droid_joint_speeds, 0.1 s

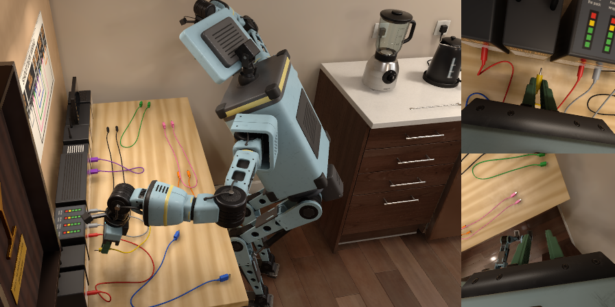R joints 153 59 -78 113 116 -112 49, 411 -285 321, 14 3 -99, 21 -98 0, 31. L joints 115 96 -81 90 86 -73 17, 439 671 88, 31 12 -94, 38 -93 1, 10. Torso joints 335. Base. Camera -98 1547 1184, 14 -79 -59, -98 -21 5

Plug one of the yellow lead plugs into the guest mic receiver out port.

[0.00, 0.00, 0.00, 0.00, 0.00, 0.00, 0.00, 0.72, -0.14, -0.05, -0.11, -0.22, 0.07, 0.27, -0.16, 1.00, 0.000, 0.000, 0.000, 0.00]
